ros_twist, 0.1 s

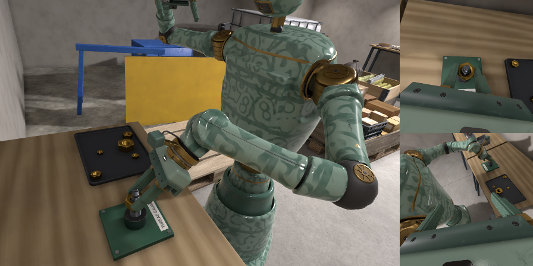R 302 -240 388, 13 77 -62, 98 -20 -4, 110. L 623 202 83, 67 -13 -73, -22 -98 -2, 36. Camera 763 568 476, -53 -69 -50, -83 54 13

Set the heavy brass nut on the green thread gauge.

right_twist: {linear: {x: 0.000, y: 0.000, z: 0.000}, angular: {x: 0.00, y: 0.00, z: 0.00}}
right_gripper: {position: 0.110}
left_twist: {linear: {x: 0.000, y: 0.000, z: 0.000}, angular: {x: 0.00, y: 0.00, z: 0.00}}
left_gripper: {position: 0.000}
